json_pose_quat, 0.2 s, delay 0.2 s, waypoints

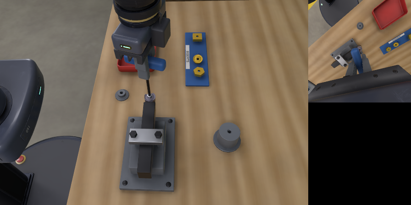R 480 -13 172, 1 1 -100, 36 93 1, 17. Base. Camera 516 -365 559, -5 57 -82, 100 0 -6
{"arm": {"position": [0.480, -0.013, 0.172], "rotation": [0.004, 0.183, 0.983, 0.004], "gripper": 0.017}, "base": [0.000, 0.000, 0.000]}

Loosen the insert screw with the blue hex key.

{"arm": {"position": [0.479, -0.012, 0.171], "rotation": [0.003, -0.187, 0.982, -0.002], "gripper": 0.000}, "base": [0.000, 0.001, 0.000]}
